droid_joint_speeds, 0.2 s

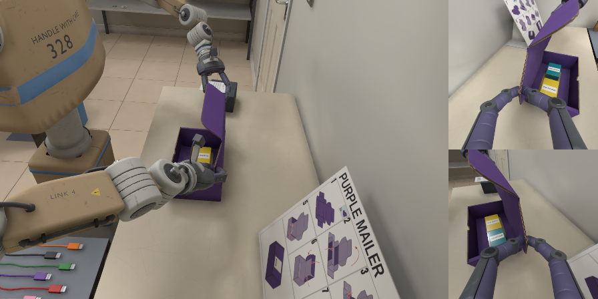R joints 50 56 -69 103 -30 4 146, 446 -163 174, 37 75 -55, 90 -43 2, 0, tips 0 -4 145, 0 9 146. L joints 50 55 -69 102 -31 4 146, 448 158 174, 36 -75 -55, -91 -42 -2, 0, tips 0 5 145, 0 -9 146. Torso joints 584. Base. Camera 460 -692 702, 1 75 -66, 100 4 6

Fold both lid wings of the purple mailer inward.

[-0.52, 0.09, 0.07, 0.84, 0.67, -1.36, 0.38, 1.00, 0.000, 0.000, 0.000, 0.000, 0.000, 0.000, -0.37, 0.13, -0.14, 0.86, 0.74, -1.38, 0.44, 1.00, 0.000, 0.000, 0.000, 0.000, 0.000, 0.000, 0.000, 0.000, 0.000, 0.00]
